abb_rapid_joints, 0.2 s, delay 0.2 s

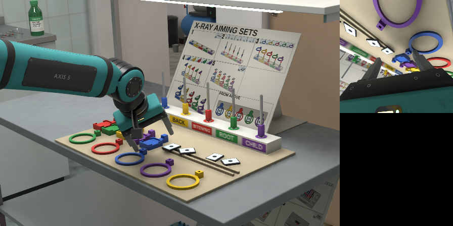R joints -31 -18 126 12 37 -60, 494 293 59, 43 41 -81, -91 19 -38, 85. Camera 92 -961 545, 32 90 -31, 94 -35 -4
MoveAbsJ [-31.0,-18.1,126.4,12.4,37.0,-60.3], vmax, fine, tool0;
g_MoveTo 84.7;

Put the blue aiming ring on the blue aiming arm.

MoveAbsJ [-31.8,-20.7,128.5,18.5,40.6,-44.0], vmax, fine, tool0;
